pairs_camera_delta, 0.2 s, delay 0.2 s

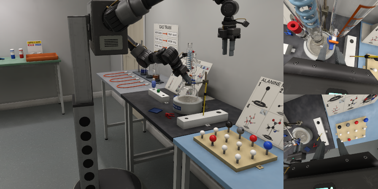R 425 -205 1275, 6 94 32, 36 28 -89, 39. L 280 -84 1560, 58 67 46, 39 27 -88, 25. Base. Camera 601, -1 -95 -30

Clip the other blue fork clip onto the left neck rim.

L: position x=-2 y=-2 z=-2 rotation rx=+0.0 ry=+0.1 rz=-0.3 grip=+1
